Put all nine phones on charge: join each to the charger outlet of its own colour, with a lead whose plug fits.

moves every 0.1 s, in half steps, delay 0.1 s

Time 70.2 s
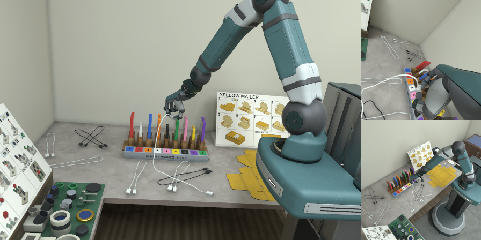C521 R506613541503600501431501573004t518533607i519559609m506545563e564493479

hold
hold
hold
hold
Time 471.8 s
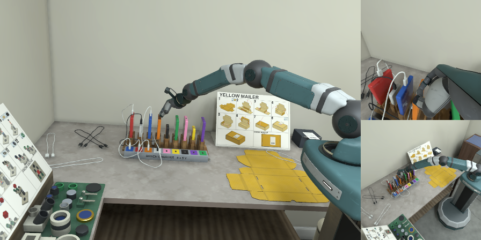C521 R490634597445583493495505600000t519540605i520551606m507545562e575553512

R500498437514472483500t498481503i497522502
R501498446514472483500t499488502m500500506
R499500452514474483500t500496500i500503500m500500504
R498500457516474483500t500499499
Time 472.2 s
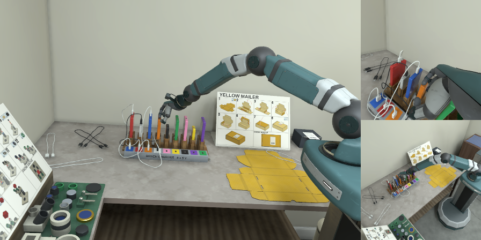C521 R491634584458590493475496597024t516520607i516574608m507543572e574541508

R499500461516474483500t500501499i500499500
R499500461516474485500
R501500460516474485500
R501498460516474483500i500499500
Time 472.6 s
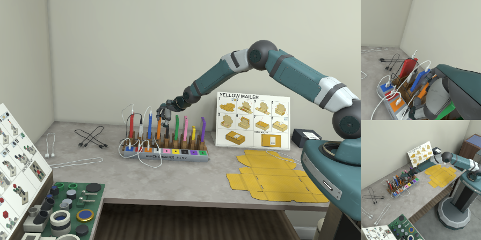C521 R491634576470595497455488588023t517520606i516574608m507543574e573536504

R501500460516474483500
R501500460516474485500t500501500i500499500
R501500462516474485500
R503500462516474485500
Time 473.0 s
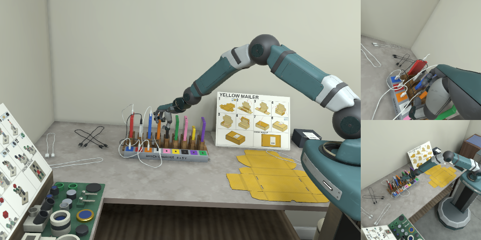C521 R492634567482598504436485576022t516521606i517573608m507543574e572531501

R503500462516474485500
R503500462516474485500
R503502462516474485500
R505502461516474485500
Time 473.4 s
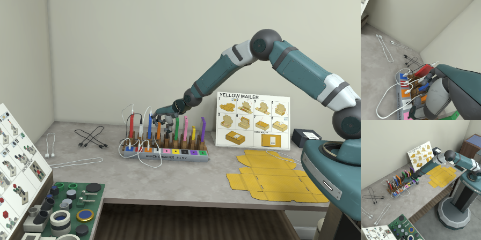C521 R494634560491599514421484559022t516521606i517573608m507543574e572527497

R505500461517474487500
R506500463517474487500
R507506467516474485500
R505522476518474484500
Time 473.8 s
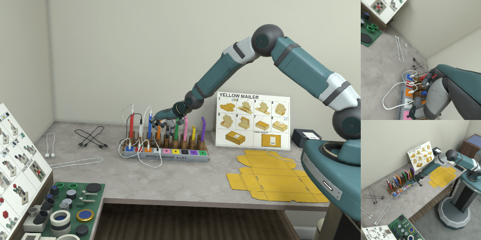C521 R495634552497597526409487540022t516521606i517573608m507543574e572523493

R503542491517476487500
R498566515514484490500
R496582535510490493500
R496588543508494493500
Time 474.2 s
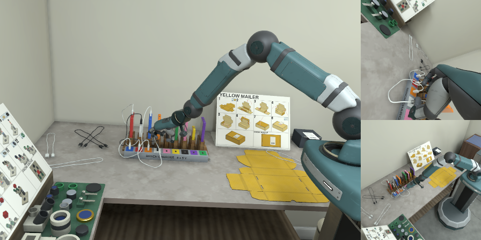C521 R496646553502593537403492524021t516521606i517573608m507543574e569528494

R497580540507496496500
R499564532507496496500
R500546523
R501524512
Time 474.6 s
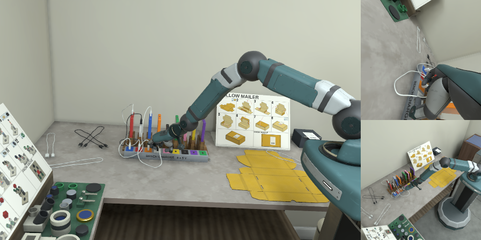C521 R495661561505591542402495521021t516521606i517573608m507543574e566545500

hold
hold
hold
hold
R498514509500500500500
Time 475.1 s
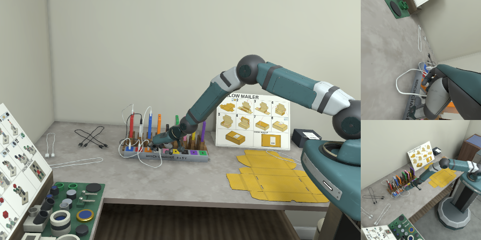C521 R495663562504591542402495521021t516521606i517573608m507543574e565548501

R500530515
R501536516500502500500
R501534516
R500528515
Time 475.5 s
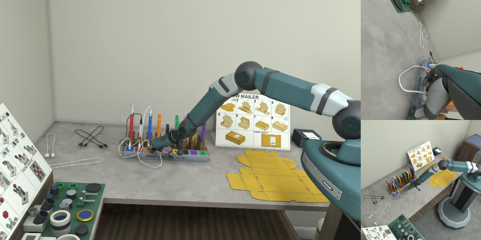C521 R495669565505591542403495522021t516521606i517573608m507543574e565553502

R501522510
R500512506500500500500
hold
hold
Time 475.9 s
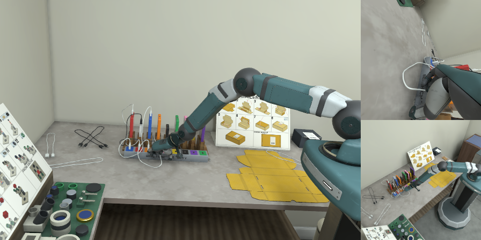C521 R495674567506590542403496522021t516521606i517573608m507543574e565559503

Rt501504500i501495500
R500500500
Rt501504500i501495500
Ri500495500
Rt500502500i500495500
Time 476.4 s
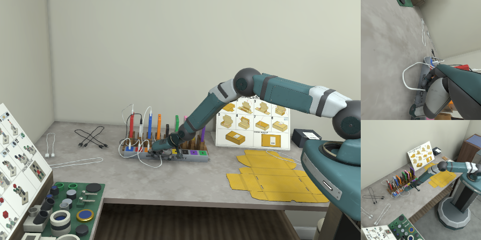C521 R495674567506590542403496522016t517525606i517568608m507543574e565559503

Rt500502500i500495500
Rt500503500i501495500
Rt500503500i500495500
Rt500504500i500495500
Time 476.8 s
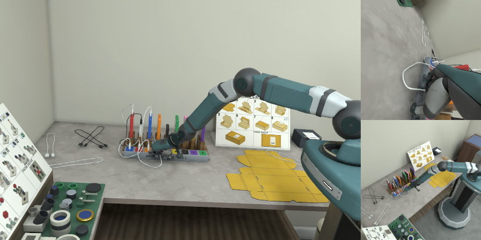C521 R495674567506590542403496522010t517527606i518562608m507543574e565559503

Rt500504500i500495500
Rt500504500i500495500
Rt501504500i501495500
Ri501495500
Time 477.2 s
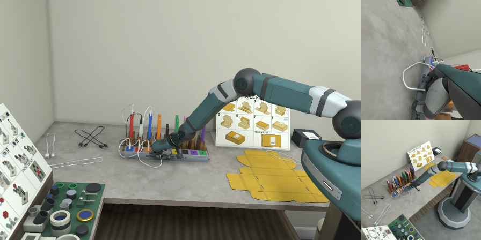C521 R495673567506590542403496522003t517532606i518557608m507543574e565559503

Rt500504500i501495499
Ri501495499
Rt500504500i501495499
Rt500504500i500496499
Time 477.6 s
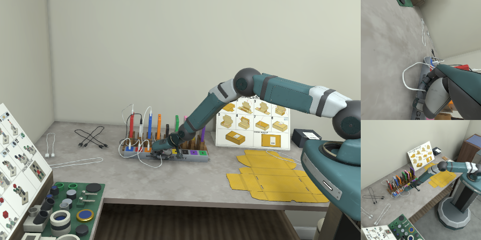C521 R495673567506590542403496522000t518536607i520551608m507543574e565559503

Rt500505500
Rt500502499i500497498
Rt500506496i501494495m500500498
Rt501509494i502491493m500500497
Rt501510494i502490493
R500494500m500500497
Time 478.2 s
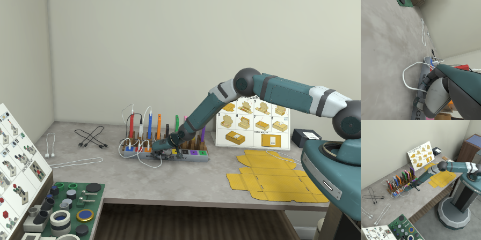C521 R495673567506590542403496522000t518537606i519550607m507544572e565559503

R499464502m500500497
R497432505m500500497
R496418507m500500497
R494416508500502500500m500500497
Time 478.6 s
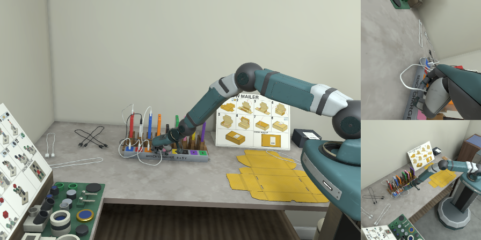C521 R495666567506590542403496522000t518538606i520550607m507544569e566553503

R491418513498502501500m500500497
R491420517498504501500m500500497
R490420522496504501500
R488420524496504501500m500501498
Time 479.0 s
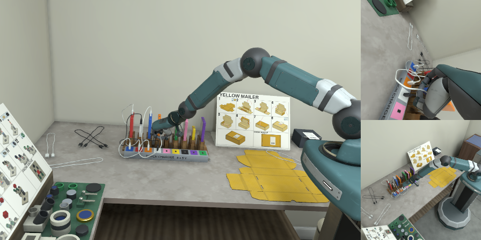C521 R493648570506591542403495524000t518538606i520550607m507544565e568541501

R486420525496506501500
R486422525496506501500
R488420524496506501500
R491420519496506501500
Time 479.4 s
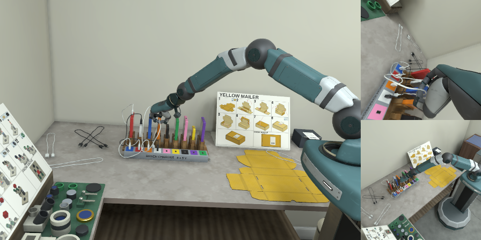C521 R490630575506592539404495528000t518538606i520550607m507545563e571534501

R497418511494506502500
R504424501494508502500
R517452472490508503500
R529484443490508503500
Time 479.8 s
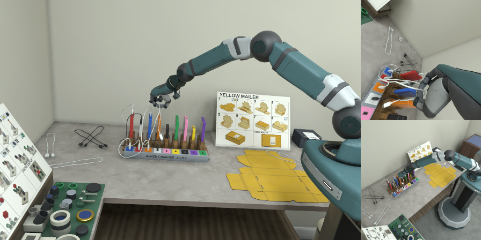C521 R490613578507594535406495533000t518538606i520550607m507545563e574527499

R533504430490506503500
R535514427490506503500
R536520431490506503500
R535518435490506503500
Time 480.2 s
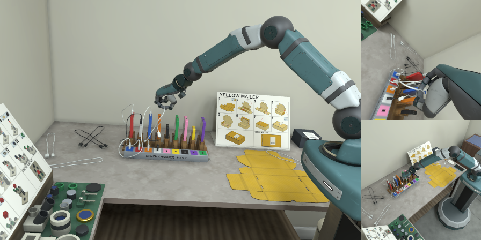C521 R497612563506596527408495538000t518538606i520550607m507545563e578515492

R529514443492504502500
R522512456494504502500
R512508478
R505502494
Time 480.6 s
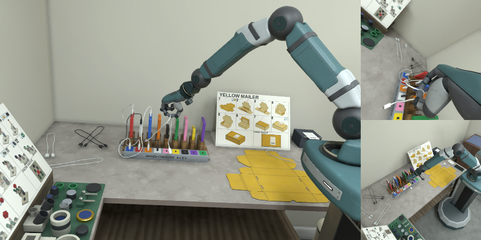C521 R503616551504597522409494541000t518538606i520550607m507545563e581509488

hold
hold
hold
hold
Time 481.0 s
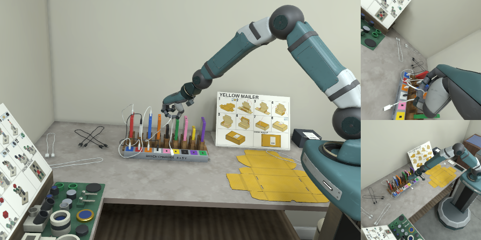C521 R504616550504598522409495542000t518538606i520550607m507545563e581508487

hold
hold
hold
hold
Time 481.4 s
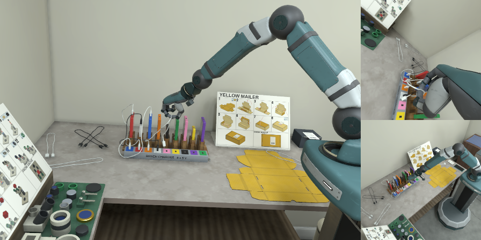C521 R504616550504598521409495542000t518538606i520550607m507545563e581508488

hold
hold
hold
hold
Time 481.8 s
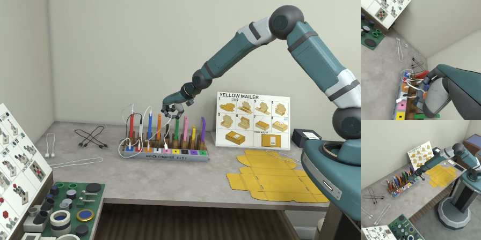C521 R504616550504598521409495542000t518538606i520550607m507545563e581508488

hold
hold
hold
hold
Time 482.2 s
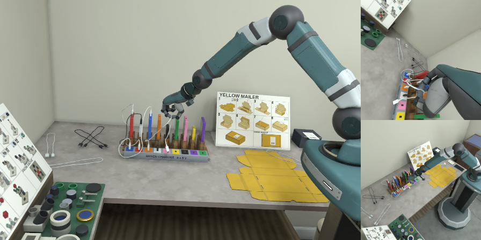C521 R504616550504598521409495542000t518538606i520550607m507545563e581508488

hold
hold
hold
hold
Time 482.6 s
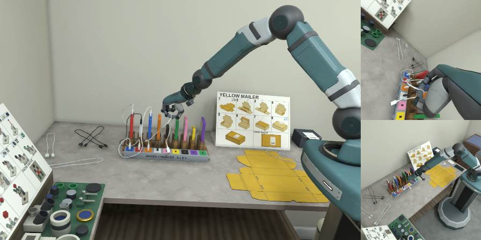C521 R504616550504598521409495542000t518538606i520550607m507545563e581508488

hold
hold
hold
hold
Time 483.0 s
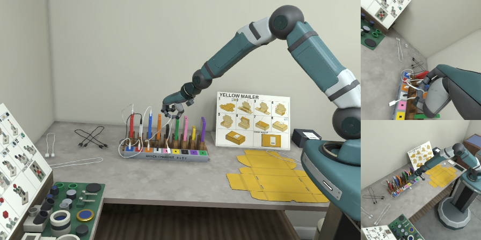C521 R504616550504598521409495542000t518538606i520550607m507545563e581508488

hold
hold
hold
hold
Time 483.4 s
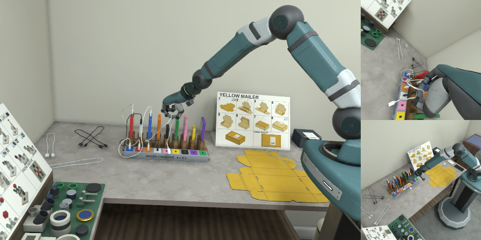C521 R504616550504598521409495542000t518538606i520550607m507545563e581508488

hold
hold
hold
hold
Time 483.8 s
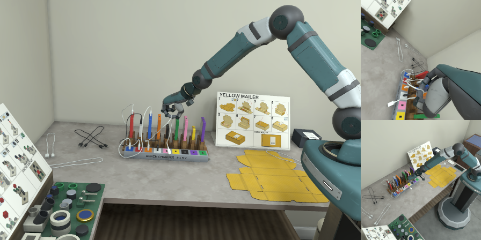C521 R504616550504598521409495542000t518538606i520550607m507545563e581508488

hold
R522516483494506502500
R544532466491512505500
R553536461490514507500
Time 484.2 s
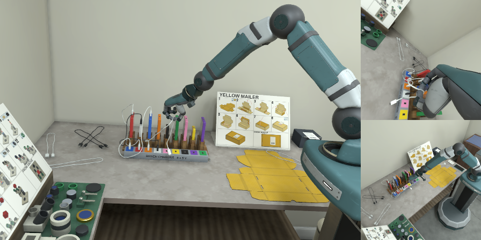C521 R507619548504598519411495545000t518538606i520550607m507545563e581508487

R551538462489516505500
R541548463487516506500
R528556467487516506500
R501564477488514508500
